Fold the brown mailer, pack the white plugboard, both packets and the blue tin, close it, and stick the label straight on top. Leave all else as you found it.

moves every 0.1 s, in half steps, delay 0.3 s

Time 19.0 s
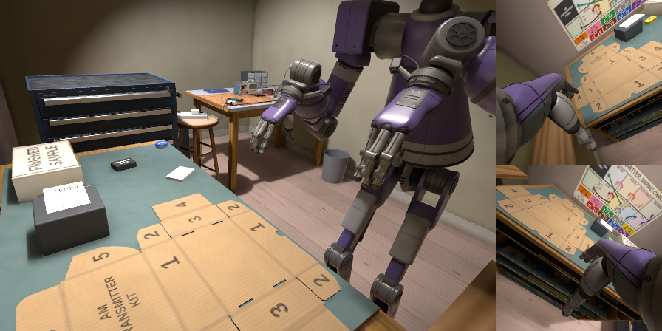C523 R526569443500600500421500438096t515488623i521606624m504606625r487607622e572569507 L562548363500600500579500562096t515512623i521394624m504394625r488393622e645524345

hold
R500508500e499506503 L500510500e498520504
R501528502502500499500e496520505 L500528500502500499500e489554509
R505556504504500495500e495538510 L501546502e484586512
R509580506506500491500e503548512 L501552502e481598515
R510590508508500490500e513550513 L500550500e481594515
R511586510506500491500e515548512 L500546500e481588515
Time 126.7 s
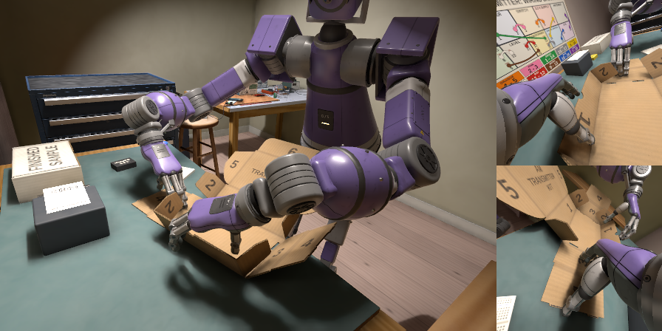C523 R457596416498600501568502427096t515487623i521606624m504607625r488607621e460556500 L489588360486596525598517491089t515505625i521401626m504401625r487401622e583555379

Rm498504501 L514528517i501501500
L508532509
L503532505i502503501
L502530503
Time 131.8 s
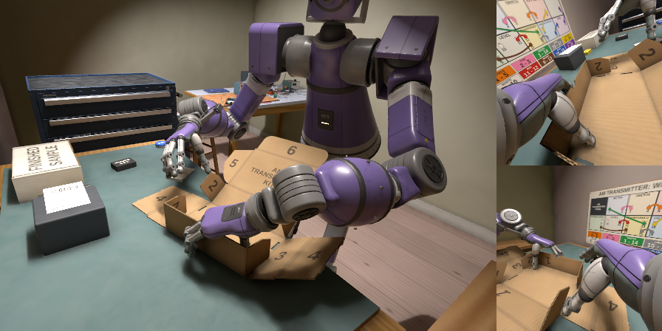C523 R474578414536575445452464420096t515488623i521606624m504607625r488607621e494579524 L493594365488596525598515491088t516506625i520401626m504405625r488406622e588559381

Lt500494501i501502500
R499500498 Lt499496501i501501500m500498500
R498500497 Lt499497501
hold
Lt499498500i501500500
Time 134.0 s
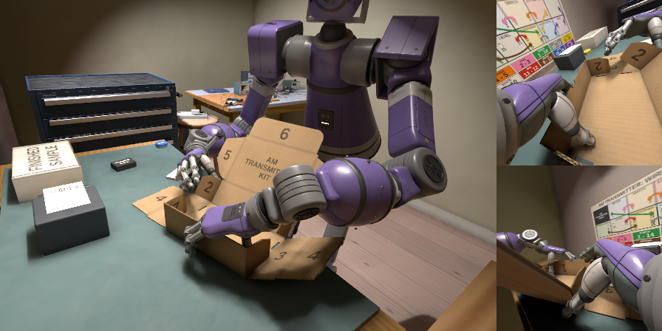C523 R481583409556545431452449428096t514486622i521606624m504607625r488607621e502583520 L493594365488596525598515491089t516506624i521401625m504403625r488406622e588559381

R489506483518494484500t502506502
R495512489524498485500t502507502 Lt499496501i500502501m500501500
R495514489525500487500t501508502
R495516489526500486500t501508502
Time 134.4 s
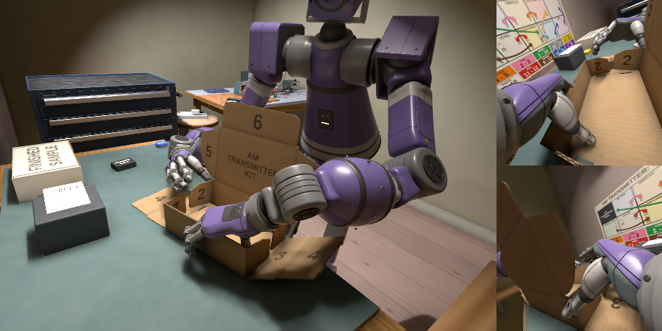C523 R478581404569536438455455423096t515484621i521606624m504607625r488607621e495582513 L493594365488596525598515491090t516506624i521399625m504402625r488406622e588559381

R494514490525500487500t501508502 Lt500494501i501504501
R496514493518500491500t501508502 Lt500490501i501506501m500502500
Rt501506501r494498501 Lt500489501i501507501
Rt500504501 Lt500490501i501505501
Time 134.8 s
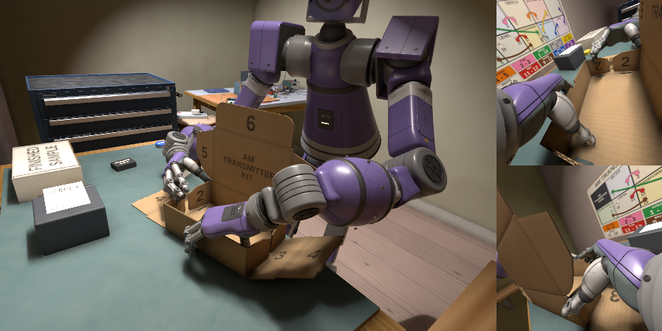C523 R478583402574539445452473417096t516488622i521606624m504607625r491608621e488579513 L493594365487596525598515491089t515506625i520399625m504403625r488406622e588559381

Rr492497502 Lt500493501i501502501m500499500
Rr491497502 Lt500495501i501501500
Lt500497501i501501500
Rr490497502 Lt500498501m500499500
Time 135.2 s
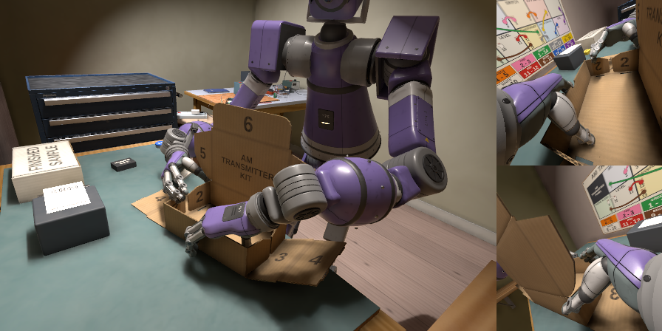C523 R478583402574540446451476416096t516489623i521606624m505607625r493608620e488579513 L493594365488596525599515491086t515505624i520402626m504405625r488406622e588559381

Rr490497502 Li500500501m500499500
Rr489496502 Lt500499500i500499500
Rr489496501 Li500501500
Rr488495501 Lt500493501i501505501m500501500
Rr490496501
Rr489496501 L504528502t500494501r500502500
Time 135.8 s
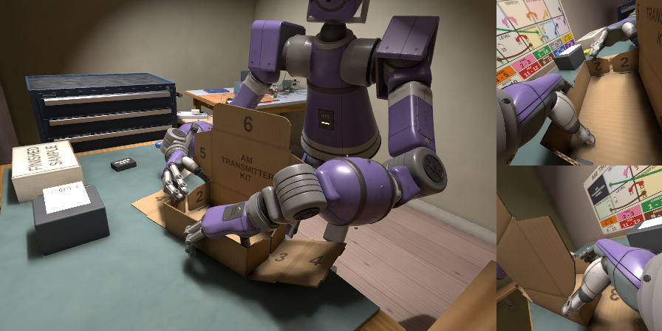C523 R477582402574540445452475416096t515488623i521606624m505607625r492608622e488579513 L493594365487596525598515491089t515505625i520399625m504403625r488406622e588559381

Lt500496500
Rr488496501 Li501502500r500501500
Lt500497500
Rr488496502 Lt500498501i501501500
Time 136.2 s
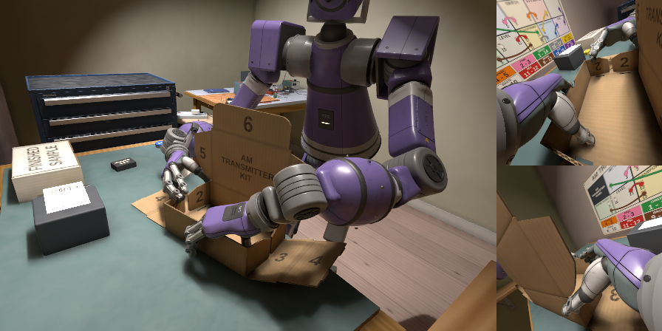C523 R478582402574540445452475416096t515488623i521606624m504607625r491607621e488579513 L493594365487596525598515491087t515505625i520401625m504404625r488406622e588559381

Rr487496502
Lm500499500
Rr487496501 Lt500499500
Rr487495501
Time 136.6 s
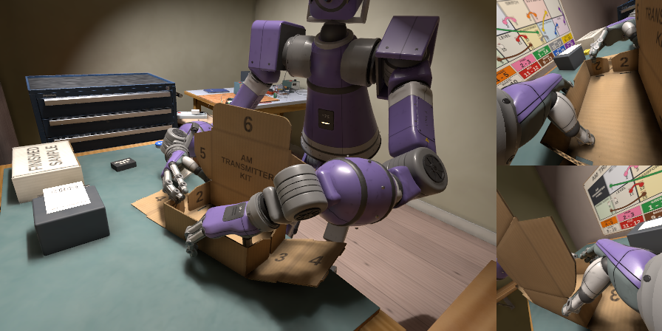C523 R478582402574540445452474416096t515488623i521606624m504607625r490607621e488579513 L494594365487596525598515491087t515505624i521401625m504404625r488407622e588559381

hold
Rr487496501
Rr487496501
hold
